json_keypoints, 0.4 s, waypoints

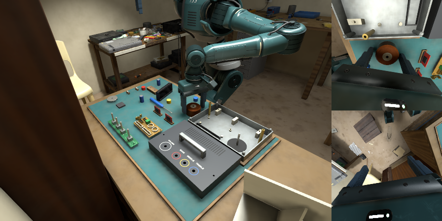R 357 -215 307, 0 0 -100, 0 100 0, 110. L 270 471 37, 1 0 -100, 99 16 1, 72. Base. Camera 501 1058 477, -16 -80 -58, -97 24 -6
{"right": {"points": [357.0, -214.9, 427.0, 357.0, -279.8, 307.0, 356.9, -149.8, 307.1]}, "left": {"points": [269.7, 470.4, 157.1, 315.8, 478.3, 37.4, 224.9, 463.3, 36.8]}, "base": [0.0, 0.0, 0.000]}

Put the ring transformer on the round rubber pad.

{"right": {"points": [356.9, -214.8, 427.1, 356.9, -279.8, 307.1, 356.9, -149.8, 307.2]}, "left": {"points": [269.9, 471.0, 157.0, 304.5, 476.5, 37.3, 237.1, 465.9, 36.8]}, "base": [-0.2, 0.0, 0.000]}
